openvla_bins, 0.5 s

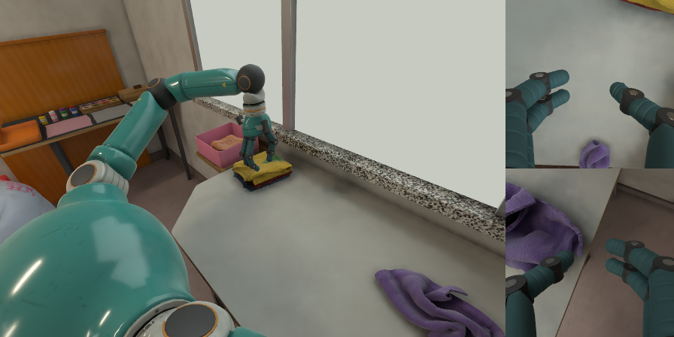R 490 290 443, 0 64 77, 89 35 -29, 32, tips 0 -25 145, 12 24 146, -12 24 146. L 27 -22 751, 14 86 50, 77 -41 50, 42, tips 0 30 145, 12 -29 146, -12 -29 147. Base. Camera 598, -8 -83 -56

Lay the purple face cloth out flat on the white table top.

130 138 134 132 119 126 64 128 129 129 128 129 128 128 128 129 128 128 128 128 128 128 85 128 128 128 128 128 128 128 128 128 128 128 128
